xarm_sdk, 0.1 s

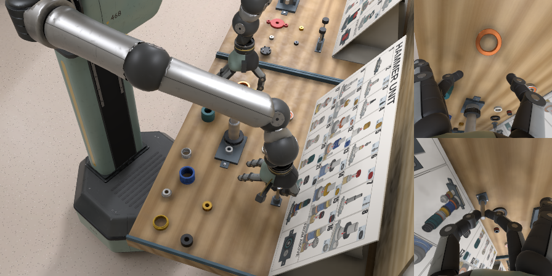R 684 -30 870, -5 20 -98, -98 -18 1, 5, tips 0 -12 145, 23 99 132, 0 10 146, -23 99 132. L 368 203 846, 9 -11 -99, 77 64 0, 82, tips 0 55 145, 23 -98 133, 0 -45 146, -23 -98 133. Camera 1014 -663 1945, -42 46 -78, 74 67 0
right.set_servo_cartesian([684.0, -29.5, 869.6, 179.4, 11.9, -80.0])
right.set_gripper_position(32)
right.move_thumb(0.0, -12.3, 144.5)
right.move_index(23.0, 99.1, 131.9)
right.move_middle(0.0, 10.2, 146.2)
right.move_ring(-23.0, 99.4, 131.9)
left.set_servo_cartesian([367.9, 203.0, 846.0, 179.9, 8.3, 130.0])
left.set_gripper_position(554)
left.move_thumb(0.0, 54.9, 145.5)
left.move_index(23.0, -98.2, 133.0)
left.move_middle(0.0, -45.0, 145.7)
left.move_ring(-23.0, -98.3, 133.0)

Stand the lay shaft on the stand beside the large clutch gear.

right.set_servo_cartesian([684.5, -29.5, 877.2, 179.5, 11.8, -80.0])
right.set_gripper_position(0)
right.move_thumb(0.0, -1.0, 139.0)
right.move_index(23.0, 93.1, 136.9)
right.move_middle(0.0, -8.3, 137.1)
right.move_ring(-23.0, 93.5, 136.7)
left.set_servo_cartesian([346.2, 236.2, 831.1, 179.7, 2.1, 129.9])
left.set_gripper_position(444)
left.move_thumb(0.0, 46.9, 144.4)
left.move_index(23.0, -102.3, 129.1)
left.move_middle(0.0, -36.4, 136.4)
left.move_ring(-23.0, -102.3, 129.0)
